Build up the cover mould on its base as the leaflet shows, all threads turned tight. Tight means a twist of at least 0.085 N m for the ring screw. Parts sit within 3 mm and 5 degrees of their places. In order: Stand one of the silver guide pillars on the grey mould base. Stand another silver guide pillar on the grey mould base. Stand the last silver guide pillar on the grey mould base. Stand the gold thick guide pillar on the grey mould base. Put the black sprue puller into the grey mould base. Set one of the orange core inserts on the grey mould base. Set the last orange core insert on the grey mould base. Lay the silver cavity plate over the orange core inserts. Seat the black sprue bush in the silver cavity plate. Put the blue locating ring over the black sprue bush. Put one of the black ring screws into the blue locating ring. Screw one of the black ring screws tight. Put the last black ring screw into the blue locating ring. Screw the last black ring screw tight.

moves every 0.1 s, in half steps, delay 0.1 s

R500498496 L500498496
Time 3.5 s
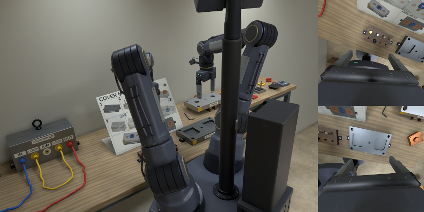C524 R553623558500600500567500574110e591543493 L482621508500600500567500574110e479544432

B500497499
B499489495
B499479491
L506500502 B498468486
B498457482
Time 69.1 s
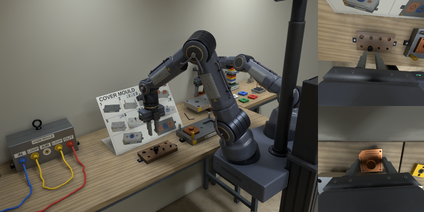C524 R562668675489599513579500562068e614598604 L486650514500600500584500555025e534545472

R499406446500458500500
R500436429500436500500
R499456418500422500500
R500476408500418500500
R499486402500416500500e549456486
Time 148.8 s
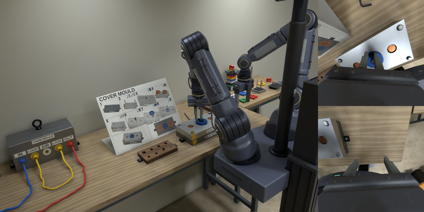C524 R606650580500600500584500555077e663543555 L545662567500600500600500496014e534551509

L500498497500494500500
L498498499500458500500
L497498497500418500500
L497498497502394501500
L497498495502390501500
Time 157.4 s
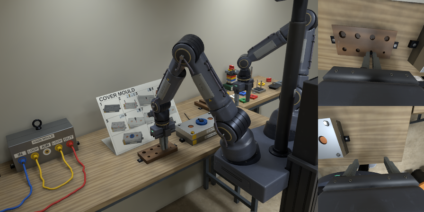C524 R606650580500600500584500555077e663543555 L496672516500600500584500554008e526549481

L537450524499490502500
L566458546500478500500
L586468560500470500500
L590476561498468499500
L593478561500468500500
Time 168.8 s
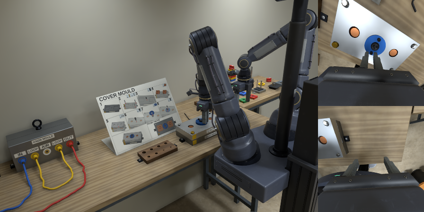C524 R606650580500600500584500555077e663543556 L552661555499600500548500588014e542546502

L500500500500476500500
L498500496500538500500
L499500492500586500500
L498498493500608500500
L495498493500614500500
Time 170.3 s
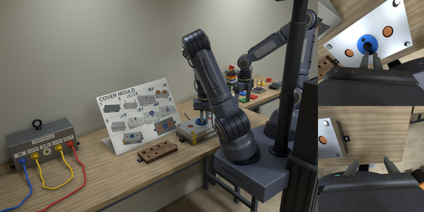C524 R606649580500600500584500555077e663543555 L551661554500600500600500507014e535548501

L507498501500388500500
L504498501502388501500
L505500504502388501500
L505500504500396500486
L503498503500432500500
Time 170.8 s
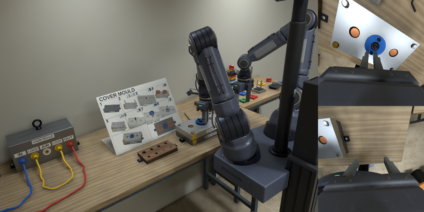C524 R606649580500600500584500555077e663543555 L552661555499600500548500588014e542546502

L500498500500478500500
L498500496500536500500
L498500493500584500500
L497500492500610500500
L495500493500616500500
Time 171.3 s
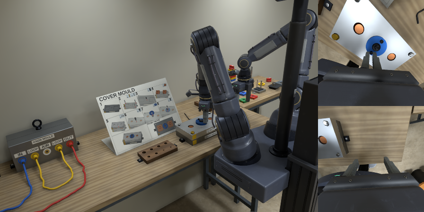C524 R606649580500600500584500555077e663543555 L552661555499600500546501589009e542546502

L495500493500614500500
L494500495500612500500
L494500498500610500500
L494500498498602499500
L497500500500566500500
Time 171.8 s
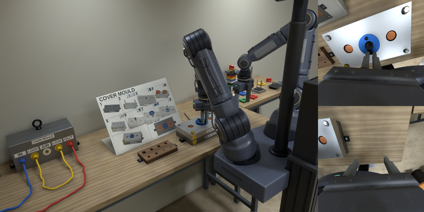C524 R606650580500600500584500555077e663543555 L551661554499600500600501508009e535548501

hold
L501500498500504500500
hold
L501500498500500500500
L501500498500500500510
L501500498500502500505
L501500498500496500500
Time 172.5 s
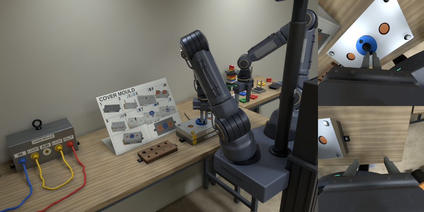C524 R606650580500600500584500555077e663543555 L550661554500600500598500479009e533549500

L504500498500458500500
L507500498500416500500
L508498499500392500500
L507498501502386501500
L506498502502386501500
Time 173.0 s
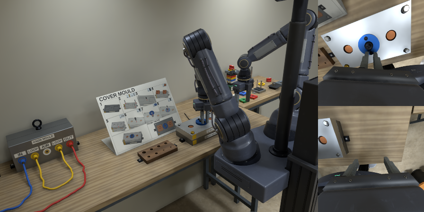C524 R606650580500600500584500555077e663543555 L551662554500600499596500526014e536548501

L506498502500386500500
L505498504501390498500
L502500504502398501487
L502500501502432501500
L501498498500476500500
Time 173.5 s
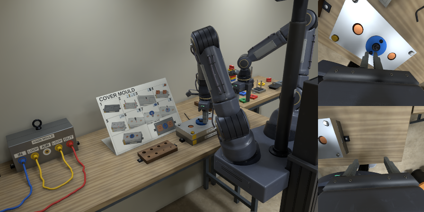C524 R606649580500600500584500555077e663543555 L552661556500600500532500595014e544546503

L500498494500538500500
L498500493500584500500
L497500492500608500500e463508494
L495500493500612500500e463510494
L494500495500614500500
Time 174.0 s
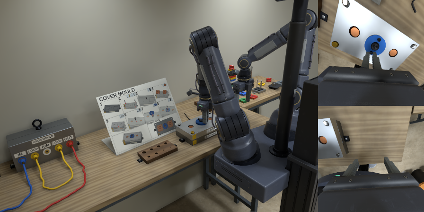C524 R606649580500600500584500555077e663543556 L552661555499600500563500577009e540546502

L495500496500614500500
L494500498499610502500
L494498498499602502510
L496498499498570499505
L500498500500522500500
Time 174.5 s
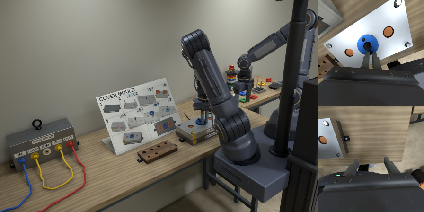C524 R606650580500600500584500555077e663543556 L550661554499600500600501491009e533549500

L504498498500464500500
L506498500500416500500
L508500499500390500500
L507500501502386501500
L507500501502386501500
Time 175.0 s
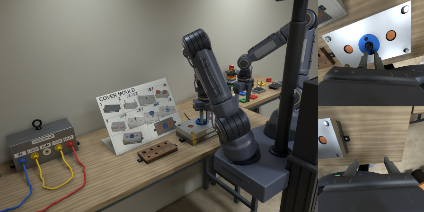C524 R606649580500600500584500555077e663543556 L551661554500600500596500526019e536548501

L506498502500386500500
L505498504500388500500
L502498504500398500486
L502500501502432501500
L501500498502474501500
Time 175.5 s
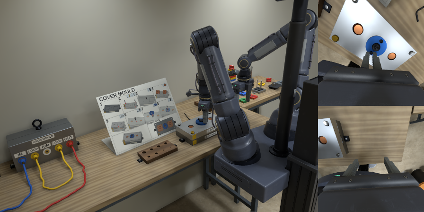C524 R606650580500600500584500555077e663543556 L552661555500600499533501594009e543546503

L501500496500536500500
L498500493500584500500
L498500493500610500500
L495500493498614499500
L495500493498616499500
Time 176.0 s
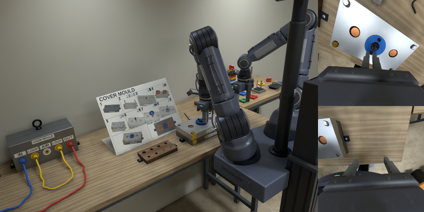C524 R606650580500600500584500555077e663543556 L552661555499600500563501578008e541546502

L495500496500612500500
L494500498500612500500
L494500498500602500510
L497500497500570500506
L500500497500524500500
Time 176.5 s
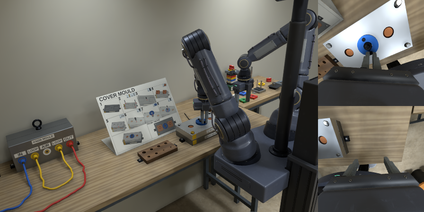C524 R606650580500600500584500555077e663543556 L550661554500600500600500492008e533548501

L504498498500462500500
L506498500500416500500
L507498501500392500500
L507498501500386500500e522494505
L507498501500388500500
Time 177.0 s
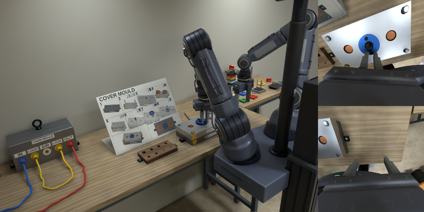C524 R606649580500600500584500555077e663543556 L551661554500600500596500527014e536547501

L506500502502386501500
L505500504502386501500
L505498504500396500486
L503498503500432500500
L500500500500476500500
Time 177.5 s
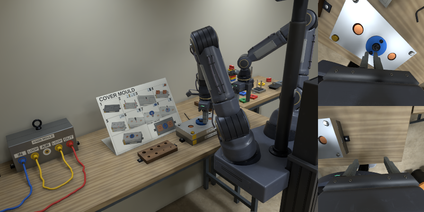C524 R606649580500600500584500555077e663543555 L552661555500600500532500595014e543546503

L498500496500538500500
L498500493500586500500
L497498492500610500500
L495498493500614500500
L494498495500612500500
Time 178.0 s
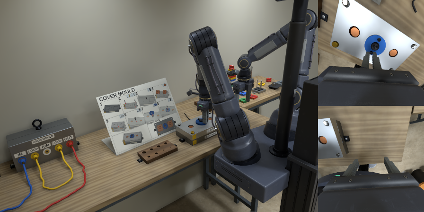C524 R606650580500600500584500555077e663543556 L552661555499600500564501577009e540546502

L495498496500614500500
L494498498500610500500
L496498499500602500500
L497498500500566500500
L500498500500528500500
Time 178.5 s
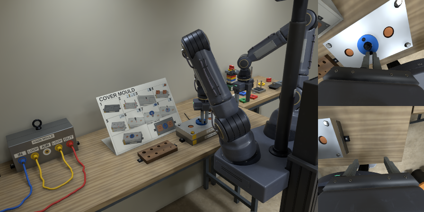C524 R606650580500600500584500555077e663543555 L550661554499600500600501492009e533549500

L501498498
hold
L501498498500500500510
L501498498500502500505
L501498498500496500500
L504498498500458500500
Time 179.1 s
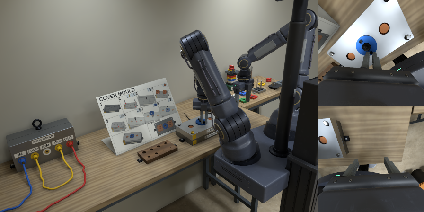C524 R606649580500600500584500555077e663543555 L550661554499600500598501479009e532549500

L507500498500416500500
L508500499500390500500
L507498501502386501500
L506498502502386501500
L506498502500386500500
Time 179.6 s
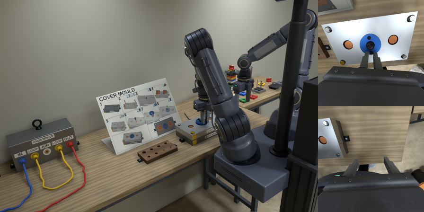C524 R606650580500600500584500555077e663543555 L551661555499600500589501545014e537547501

L505500504501388498500
L505500504503398500486
L502500501502432501500
L501498498500476500500
L498498496500538500500
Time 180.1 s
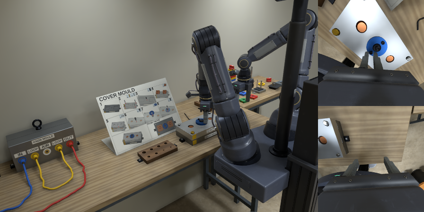C524 R606650580500600500584500555077e663543556 L552661556499600500522500598014e544545503

L498498493500584500500e468508494
L497500492500610500500
L495498493500616500500
L494498495500614500500
L495498496500612500500
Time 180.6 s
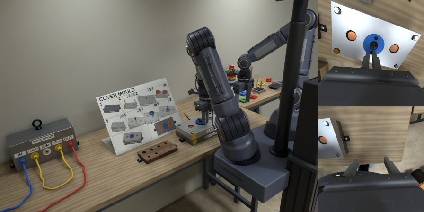C524 R606650580500600500584500555077e663543556 L552661555500600500578500563008e538547501

L494498498500614500500
L496498499499602502510
L497498500499570502506
L500498500500524500500
L504498498500462500500
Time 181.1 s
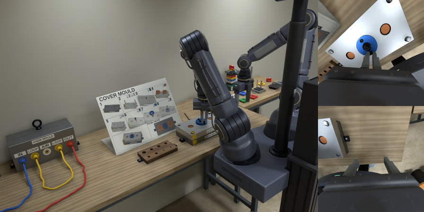C524 R606649580500600500584500555077e663543555 L550661554499600500598501481008e532549501

L507500498500416500500
L507500498500390500500
L507500501502386501500
L506498502502386501500
L506498502500386500500
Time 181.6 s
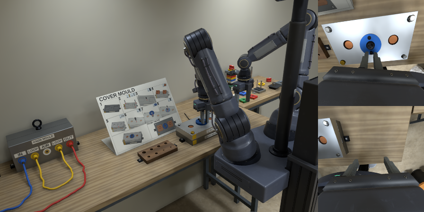C524 R606650580500600500584500555077e663543556 L551661555499600500589501545014e537547501

L505498504501388498500
L505500504502396501486
L502500501502430501500
L501498498500476500500
L498498496500536500500
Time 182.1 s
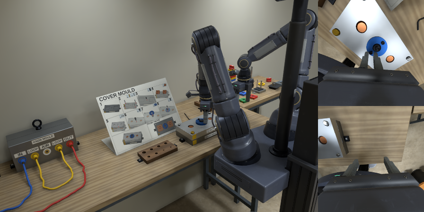C524 R606650580500600500584500555077e663543556 L552661556499600500522500598014e544546503

L498500493500584500500
L497500492500610500500
L495500493500616500500
L494500495500614500500
L495500496500612500500
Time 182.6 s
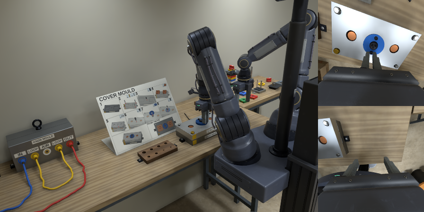C524 R606650580500600500584500555077e663543556 L552661555499600500578500563009e539547501

L494500498500612500500
L496500499500602500510
L497500500500568500505
L500500500500524500500
L503500500500464500500
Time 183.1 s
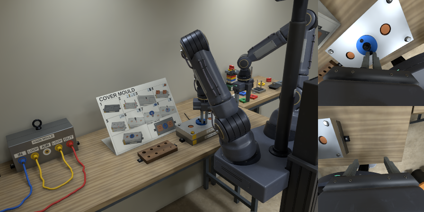C524 R606650580500600500584500555077e663543556 L550661554500600500598500481009e533549500

L506500500500414500500
L508498499500390500500
L508498499500386500500e522492505
L507498501500386500500
L506498502500386500500
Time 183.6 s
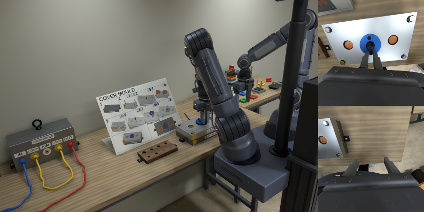C524 R606649580500600500584500555077e663543556 L551661555500600500589500545014e537547501

L505498504502388501500
L505500504502398501486
L502500501500430500500
L500498500500476500500
L498498496500538500500
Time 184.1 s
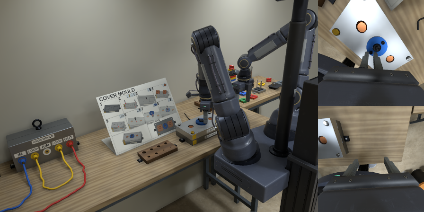C524 R606650580500600500584500555077e663543556 L552661556499600500522500598009e544546503

L498498493500586500500
L495498493500608500500
L495498493500614500500
L494498495500614500500
L495498496500614500500
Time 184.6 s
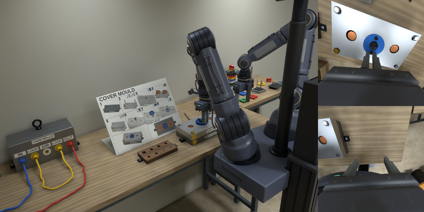C524 R606649580500600500584500555077e663543556 L552662555500600500577501563008e538547502

L494498498500610500500
L496498499500602500500
L497498500500566500500
L500498500500526500500
hold
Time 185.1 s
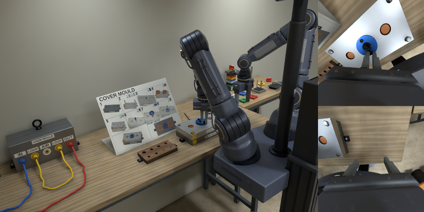C524 R606649580500600500584500555077e663543556 L550662554499600500598500481008e532549501

hold
L501498498500502500510
L501498498500496500506
L504498498500458500500
L506498500500414500500
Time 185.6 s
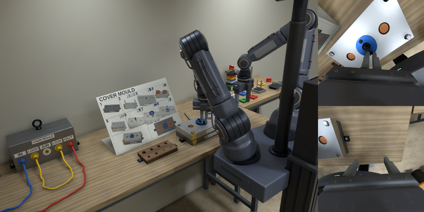C524 R606649580500600500584500555077e663543556 L550662554499600500598500479008e532549501

L507498501502390501500
L507498501502386501500
L506498502502386501500
L506498502501386498500
L505500504501390498500
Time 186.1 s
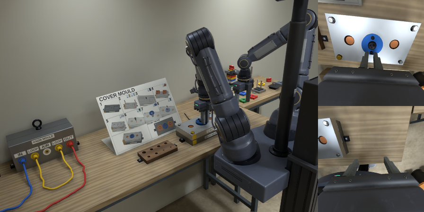C524 R606650580500600500584500555077e663543556 L551661555499600500578501562014e539547502

L505500504500396500486e522496505
L503498503500432500500
L503498500500476500500
L501498496500538500500
L500498494500584500500
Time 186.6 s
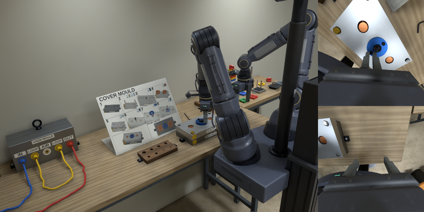C524 R606650580500600500584500555077e663543555 L552661556500600500521500598009e543546503

L498498493500608500500
L497498492500616500500
L495498493500616500500
L494498495500616500500
L495498496500610500500
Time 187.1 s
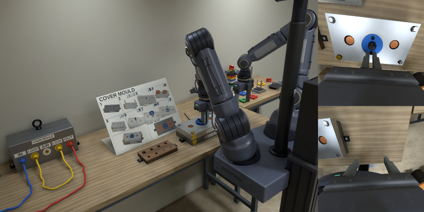C524 R606650580500600500584500555077e664543555 L551661555500600500589500546009e537547501

L494498498500602500510
L497498497500568500505
L500498497500524500500
L503498497500462500500
L507498498500416500500
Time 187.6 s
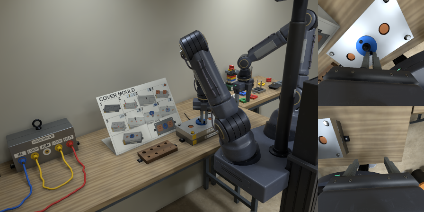C524 R606649580500600500584500555077e664543555 L550662554500600500598500479009e532549500

L508498499500392500500
L507500501500386500500
L506500502500386500500
L506498502500384500500
L505498504502388501500
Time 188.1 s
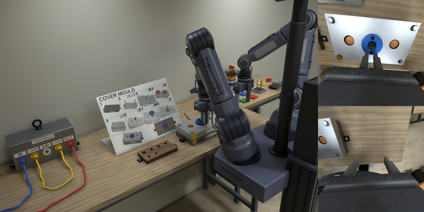C524 R606650580500600500584500555077e663543555 L552662555500600500578501562014e539547502

L505498504502396501486
L503500503500430500500
L500500500500478500500
L498500496500538500500
L498498493500584500500
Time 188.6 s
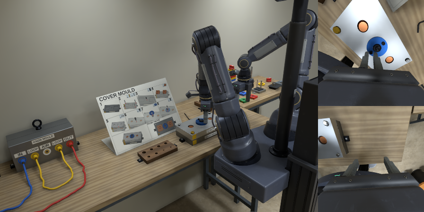C524 R606650580500600500584500555077e663543555 L552661556499600499521501598010e544546503

L497498492500610500500
L495498493500614500500e462508492
L494498495500614500500
L495498496500612500500
L494498498500610500500
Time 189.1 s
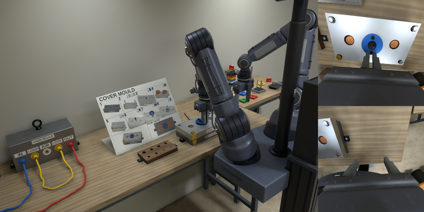C524 R606649580500600500584500555077e663543555 L551662554499600500589501546008e536547501

L494498498500604500510
L496498499500568500506
L500498500500522500500
L504498498500462500500
L507498498500416500500
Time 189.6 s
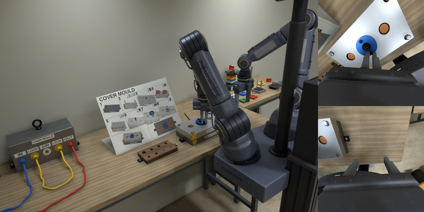C524 R606649580500600500584500555077e663543555 L550662554499600500598501479008e532549500

L507498498500390500500
L507498501500388500500
L506500502500386500500
L506500502502386501500
L505498504502388501500
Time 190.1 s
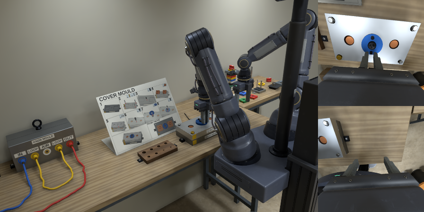C524 R606650580500600500584500555077e663543556 L552661555500600499578501562014e538547502

L505498504500396500486
L503500503501432498500
L501500498500476500500
L500500494500538500500
L498498493500584500500
